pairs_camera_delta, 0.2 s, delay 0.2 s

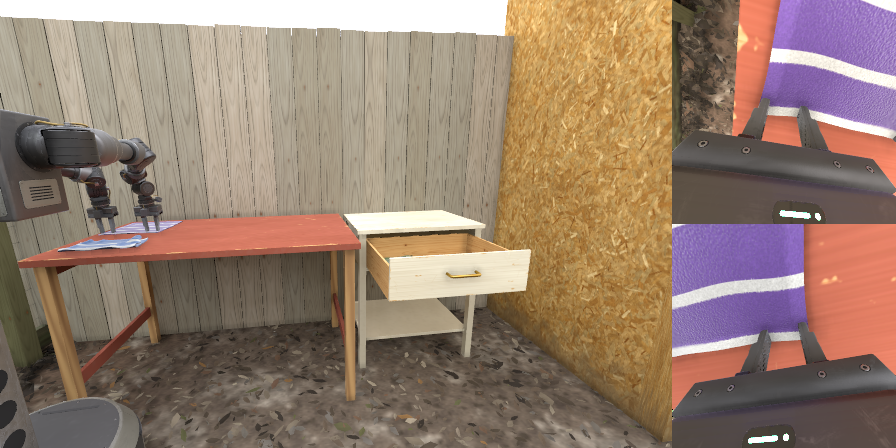R -934 24 1425, 1 95 31, 99 -5 13, 40. L -1143 33 1403, 0 95 31, 99 -4 13, 40. Base. Camera 1128, -2 -98 -21

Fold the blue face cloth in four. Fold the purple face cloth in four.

R: position x=+0 y=+7 z=+1 rotation rx=+0.1 ry=+0.0 rz=+0.0 | L: position x=+0 y=+8 z=+1 rotation rx=+0.2 ry=+0.0 rz=+0.0 | base forward=+0 left=+0 turn_left=+0.0
